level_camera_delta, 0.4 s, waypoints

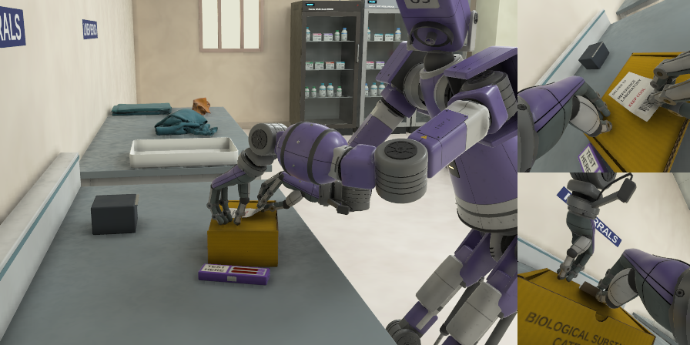R 11 400 1330, -81 58 6, -57 -81 11, 0, tips 15 38 124, 22 49 125, 4 49 124, -12 45 121. L -60 412 1261, 0 100 0, 86 0 -51, 9, tips 15 -34 125, 21 -58 125, 4 -59 125, -12 -60 122. Base. Camera 1311, 0 24 97, 100 0 0

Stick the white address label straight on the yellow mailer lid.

R497492500500500500501t501515494i498490496m500497498r499500500 L500506500500500499501t501500500i500498501m500500500 B500500500
